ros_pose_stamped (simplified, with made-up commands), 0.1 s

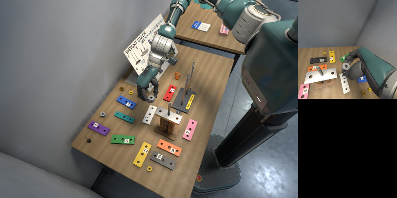R 413 -133 249, -13 32 -94, 93 38 0, 20, tips 15 27 124, 24 62 125, 6 62 126, -10 43 56, -22 42 51. Base. Camera 461 298 868, -5 -57 -82, -99 14 -4
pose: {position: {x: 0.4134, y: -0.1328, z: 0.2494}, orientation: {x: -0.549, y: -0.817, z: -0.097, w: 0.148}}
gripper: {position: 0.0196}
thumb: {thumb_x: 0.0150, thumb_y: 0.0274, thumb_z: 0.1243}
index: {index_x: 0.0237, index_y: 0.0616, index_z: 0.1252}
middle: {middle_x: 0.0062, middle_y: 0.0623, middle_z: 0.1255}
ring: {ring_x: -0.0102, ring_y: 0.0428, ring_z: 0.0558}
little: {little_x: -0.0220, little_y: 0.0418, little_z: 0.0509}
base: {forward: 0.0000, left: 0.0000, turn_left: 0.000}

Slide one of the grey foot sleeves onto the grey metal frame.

pose: {position: {x: 0.3859, y: -0.1519, z: 0.2670}, orientation: {x: -0.476, y: -0.861, z: -0.084, w: 0.157}}
gripper: {position: 0.0046}
thumb: {thumb_x: 0.0147, thumb_y: 0.0416, thumb_z: 0.1203}
index: {index_x: 0.0227, index_y: 0.0556, index_z: 0.1236}
middle: {middle_x: 0.0056, middle_y: 0.0543, middle_z: 0.1226}
ring: {ring_x: -0.0106, ring_y: 0.0425, ring_z: 0.0556}
little: {little_x: -0.0215, little_y: 0.0418, little_z: 0.0508}
base: {forward: 0.0001, left: 0.0000, turn_left: 0.000}
